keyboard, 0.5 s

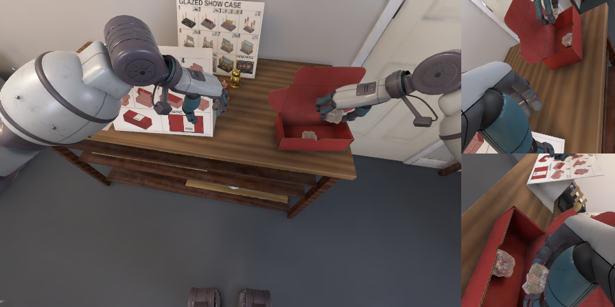R 344 439 431, 9 94 33, -96 0 27, 45, tips 21 23 153, 30 86 155, 6 92 154. L -73 389 391, -9 98 17, -87 1 -49, 56, tips 22 -20 153, 30 -96 155, 5 -97 155. Base. Camera 1344, 0 84 54, 100 0 0

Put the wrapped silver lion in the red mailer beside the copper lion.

R> d3 f21 w5 e3 x15 L> a1 s1 x1
